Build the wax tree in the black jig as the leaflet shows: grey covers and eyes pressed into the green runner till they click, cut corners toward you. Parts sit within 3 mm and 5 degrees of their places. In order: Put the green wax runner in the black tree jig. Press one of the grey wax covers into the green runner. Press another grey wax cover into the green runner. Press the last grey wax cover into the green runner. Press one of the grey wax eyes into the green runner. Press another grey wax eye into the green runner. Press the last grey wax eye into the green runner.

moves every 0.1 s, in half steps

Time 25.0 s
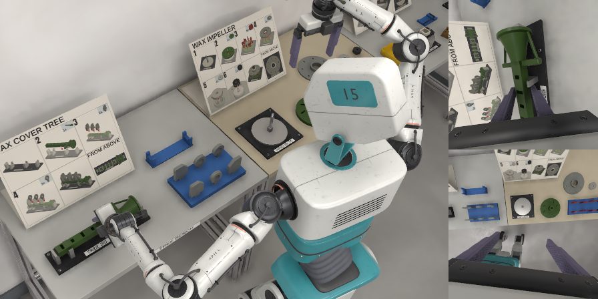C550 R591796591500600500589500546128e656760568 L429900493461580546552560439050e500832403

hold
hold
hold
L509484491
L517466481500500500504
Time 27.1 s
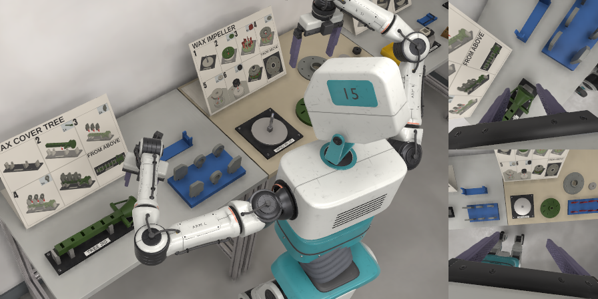C550 R591796591500600500589500546128e656760569 L460877517482596520597520490071e478816431

L545502546498466486500
L545502546496466486500
L547502548496466488500e485474567
L547502546496466488500
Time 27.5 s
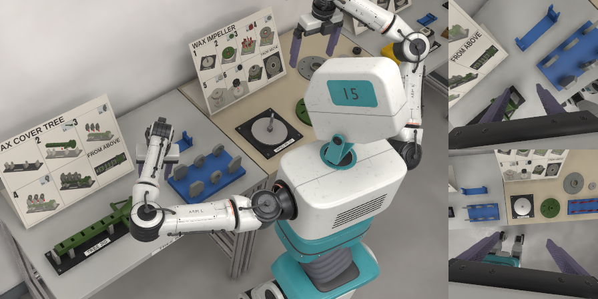C550 R591796591500600500589500546128e656760568 L471878529488599513598509518071e474811445

L547500546496466488500
L547502546496466488500
L545502546494466489500
L547502546494464489500
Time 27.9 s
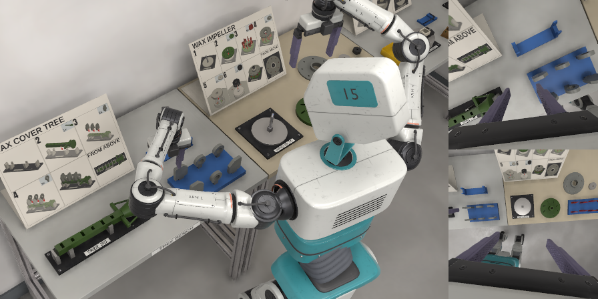C550 R591796590500600500589500546128e656760568 L481878539494600506591503542071e473807460

L547506546493464491500
L545512544493468491500e510486569
L533522534495476495500e507498548
L519528519499486496500e504506528
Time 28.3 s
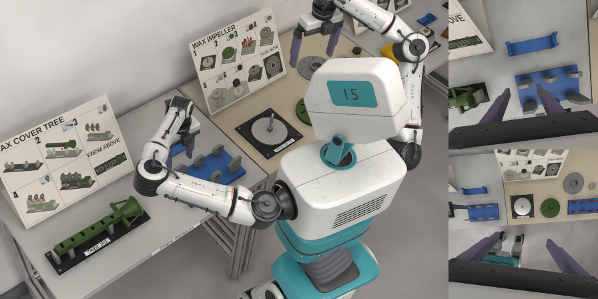C550 R591796591500600500589500546128e656760568 L490880547499600501579501561071e475806475

L507520507500494498500
L500506502
L500500500
hold
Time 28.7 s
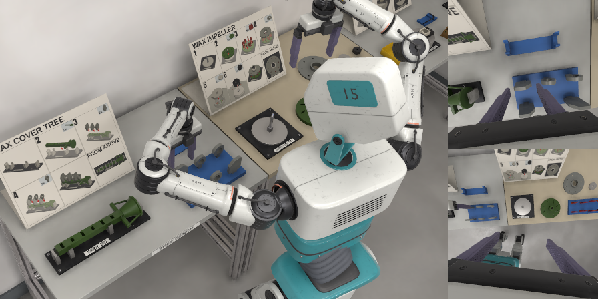C550 R591796591500600500589500546128e656760568 L492884549500600500576500565071e475806476

L500504500500500500503
L500520498
L500538498
L500552498502500500495
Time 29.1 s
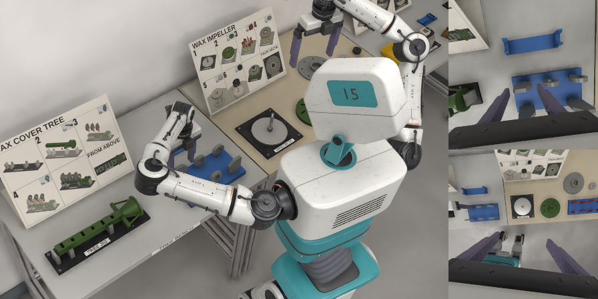C550 R591796591500600500589500546128e656760568 L492889549500600500576500565074e475808477

L500558500
L500552500
L500542500500500500500
L500524500
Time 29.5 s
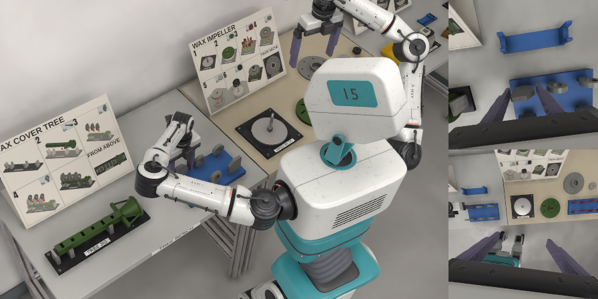C550 R591796591500600500589500546128e656760568 L492900548500600500576500565069e474812478

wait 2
L500500500500500500460
L500500500500500500460
L500500500500500500460
hold
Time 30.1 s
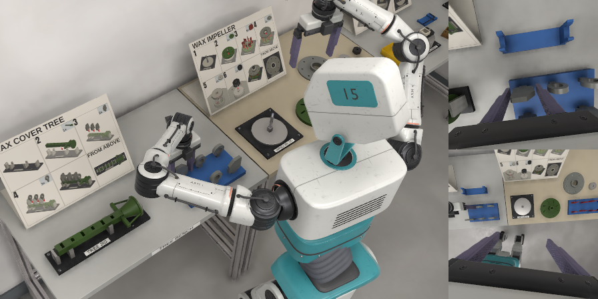C550 R591796591500600500589500546128e656760568 L492900548500600500576500565060e475813478

L500500500500500500460
L500500500500500500490
L500498500500500500490
L500486500500500500490
L500474500
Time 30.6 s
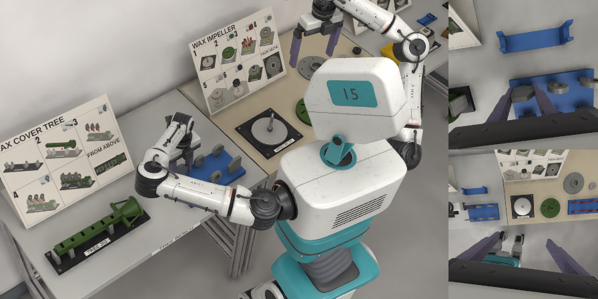C550 R591796591500600500589500546128e656760568 L492900548500600500576500565054e474812478

L500466500
L500466500e502480500
L500478500e502482502
Le500496500
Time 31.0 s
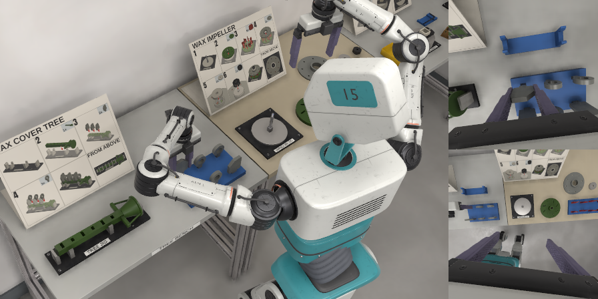C550 R591796591500600500589500546128e656760568 L492893548500600500576500565054e475809477

L500500500
hold
hold
hold
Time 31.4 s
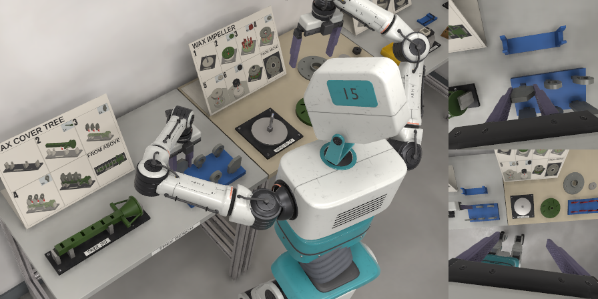C550 R591796591500600500589500546128e656760568 L492893548500600500576500565054e475809477

L500476500
L500450498
L495426497500502500500
L488416490500506500500
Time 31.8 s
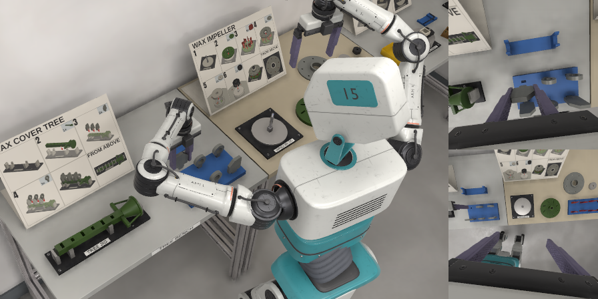C550 R591796591500600500589500546128e656760568 L491881548500600501577500564054e474807475

L467430468498516500500
L446454447498528500500
L432478437500536500500e494502430
L428492434500538500500
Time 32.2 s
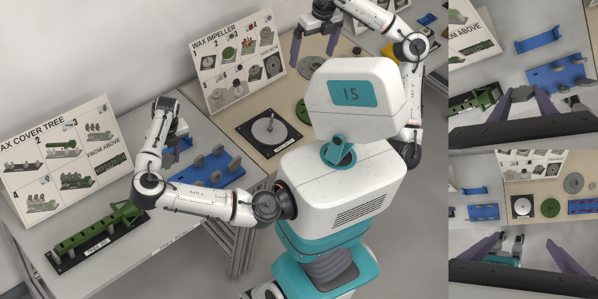C550 R591796591500600500589500546128e656760569 L481872538500600501587499549054e473805463

L428498434498538500500
L426498434498538502500
L425498432498538502500
L427498432498538500500
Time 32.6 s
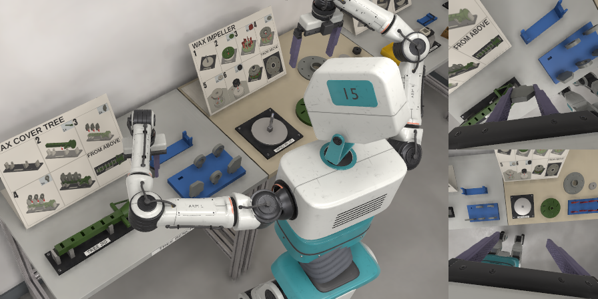C550 R591796591500600500589500546128e656760569 L465871524500600501598500522054e474809449

L427500432498538500500
L428500434500538502500
L428498434500538502500
L427496432498538502500
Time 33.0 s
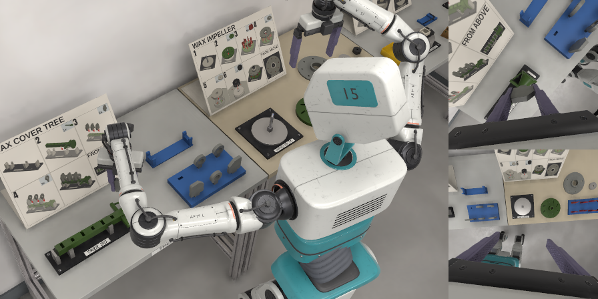C550 R591796590500600500589500546128e656760569 L447871507501600501599499490054e475813439

L427498432498538502500
L426498434500538502500
L428498434500538502500
L427498432498538502500
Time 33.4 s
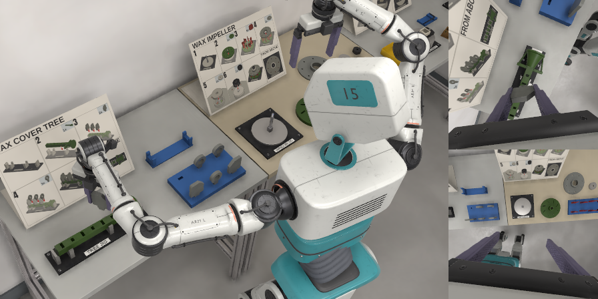C550 R591796590500600500589500546128e656760569 L431871492500600501592500462054e477814434

L427498432498540502500
L426498434498540502500
L426498434498538502500
L428500436500538502500
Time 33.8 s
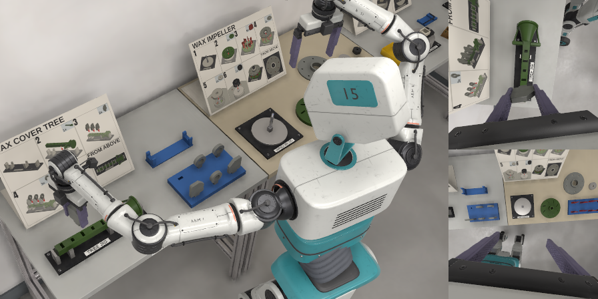C550 R591796591500600500589500546128e656760569 L415870478501600501578500437054e476814435

Re500500498 L433514441500534502500e494488525
L442530448498530502500e494488529
L463536471499518504500
L484540490498508502500
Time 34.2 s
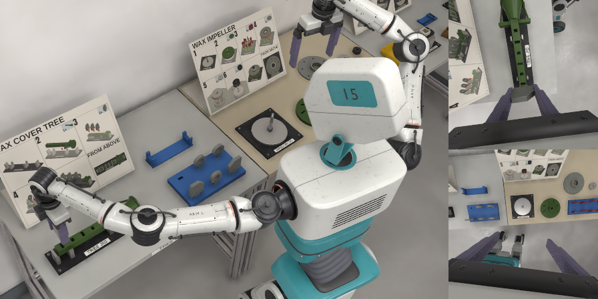C550 R591796591500600500589500546128e656760568 L405877469500600500565500424054e475812441

L496536499
L498528502
L500516502
hold
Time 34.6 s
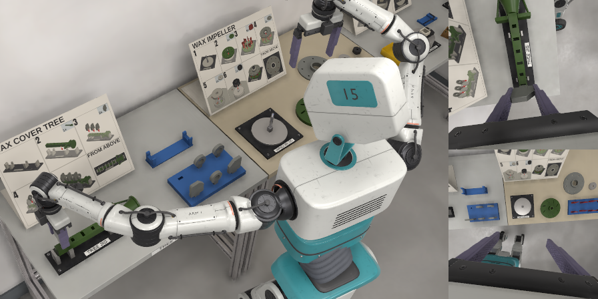C550 R591796591500600500589500546128e656760568 L405882469500600500565500424054e475814441

L500500500
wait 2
L500506500
L500510500
L498512500502500500500
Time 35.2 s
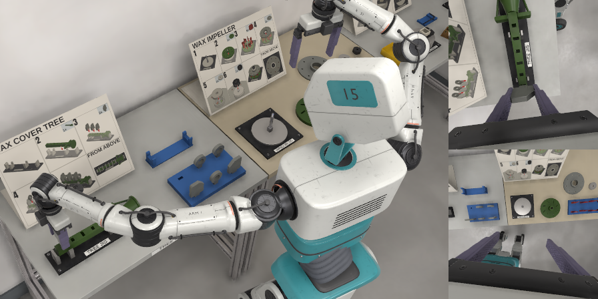C550 R591796591500600500589500546128e656760568 L405883468500600500565500424054e475814441

L498512500
L498512500
L500512500
L500514500
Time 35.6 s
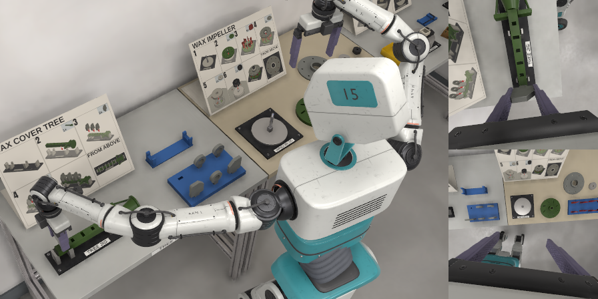C550 R591796591500600500589500546128e656760568 L405886469500600501565500424054e475815442

L500514498
L500508500
hold
L500500500
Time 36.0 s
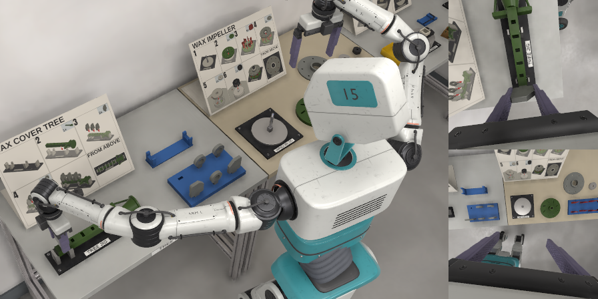C550 R591796591500600500589500546128e656760568 L405888468500600501565500424054e475815442

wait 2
L500504500
L500508500
L500508500
L500508500
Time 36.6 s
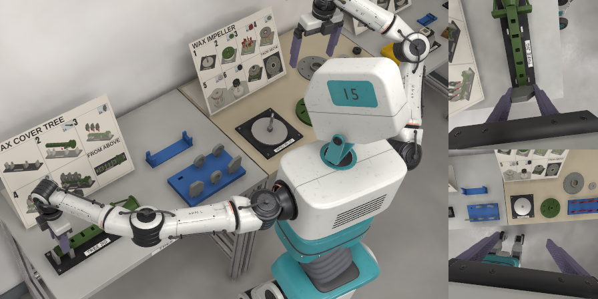C550 R591796591500600500589500546128e656760568 L405889468500600501565500424054e475815442

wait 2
L500504500
L500500500
L500496500
L500492500
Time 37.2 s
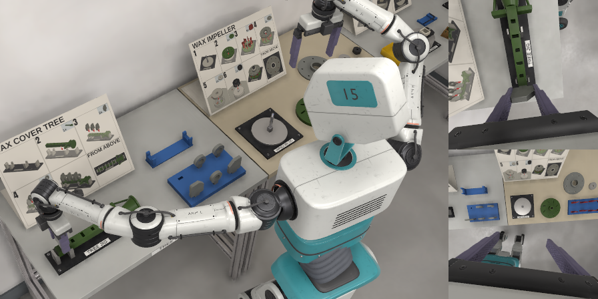C550 R591796591500600500589500546128e656760568 L405888468500600500565500424054e475815442

hold
hold
hold
L500500502
L500504502502500498516
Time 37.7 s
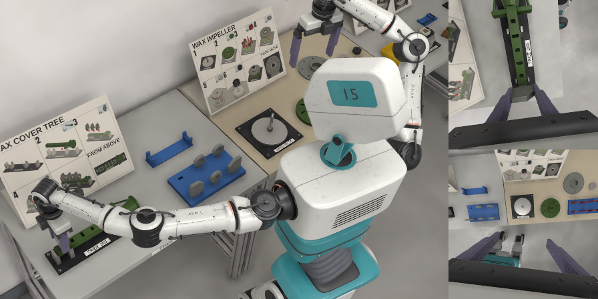C550 R591796591500600500589500546128e656760568 L404888468500600500565500424054e475815441

hold
hold
hold
hold
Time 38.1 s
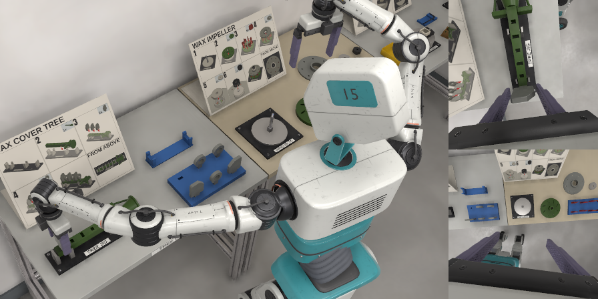C550 R591796591500600500589500546128e656760568 L404888469501600500565500424070e474815442

hold
hold
hold
L500480498
L500456498
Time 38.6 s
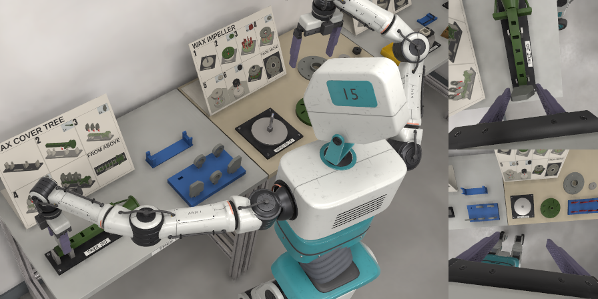C550 R591796591500600500589500546128e656760568 L404885468501600501565500424070e475815442

L502432502
L507420505500498500500
L529428518500488500500
L553448533498476500500
